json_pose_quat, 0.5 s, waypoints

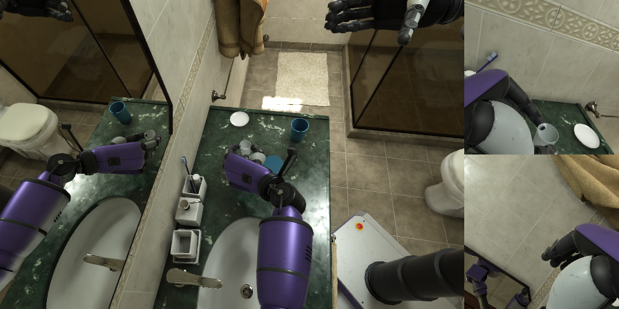R 670 -5 538, -12 99 -1, 99 12 -3, 168, tips 26 -18 216, 37 182 218, 7 183 219, -22 184 213, -49 181 180. L 777 318 95, 61 -55 -58, -67 -74 0, 17, tips 27 -54 217, 27 -118 219, 11 -78 110, -17 -73 98, -38 -73 89. Camera 347 611 950, 44 -23 -87, -57 -82 -7
{"right": {"position": [0.670, -0.005, 0.538], "rotation": [0.535, -0.478, -0.524, -0.459], "gripper": 0.168, "thumb": [0.026, -0.018, 0.216], "index": [0.037, 0.182, 0.218], "middle": [0.007, 0.183, 0.219], "ring": [-0.022, 0.184, 0.213], "little": [-0.049, 0.181, 0.180]}, "left": {"position": [0.777, 0.318, 0.095], "rotation": [0.166, 0.828, -0.320, 0.429], "gripper": 0.017, "thumb": [0.027, -0.054, 0.217], "index": [0.027, -0.118, 0.219], "middle": [0.011, -0.078, 0.110], "ring": [-0.017, -0.073, 0.098], "little": [-0.038, -0.073, 0.089]}}

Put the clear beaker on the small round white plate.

{"right": {"position": [0.669, -0.004, 0.538], "rotation": [0.536, -0.477, -0.524, -0.459]}, "left": {"position": [0.883, 0.265, 0.097], "rotation": [0.189, 0.808, -0.368, 0.420], "gripper": 0.001, "thumb": [0.027, -0.064, 0.215], "index": [0.028, -0.109, 0.218], "ring": [-0.018, -0.074, 0.098]}}
